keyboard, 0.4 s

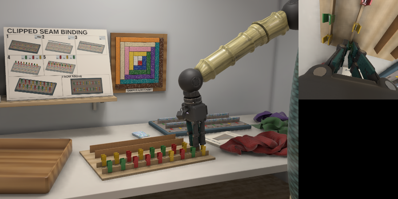R 185 373 1158, 16 98 8, -45 0 90, 11. Base. Camera 1200, 0 19 98, 100 -2 0

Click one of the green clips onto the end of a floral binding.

> a12 r45 w36 x11
